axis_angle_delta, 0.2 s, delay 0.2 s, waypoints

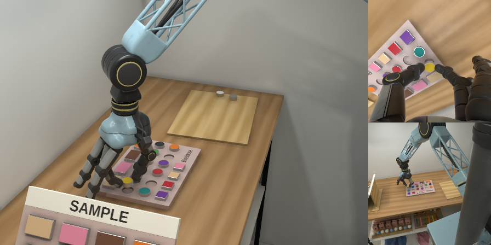R 786 200 54, 0 0 -100, 79 61 0, 23, tips 0 -24 176, 30 106 170, 0 22 178, -30 109 169. Camera 584 1146 694, 7 -89 -46, -100 -9 3

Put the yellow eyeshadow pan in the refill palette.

position: 0.0 -0.1 -1.6; gripper: 0.8; thumb: 0.0 0.1 0.0; index: 0.0 0.0 0.0; middle: 0.0 -0.2 0.0; ring: 0.0 0.1 -0.1
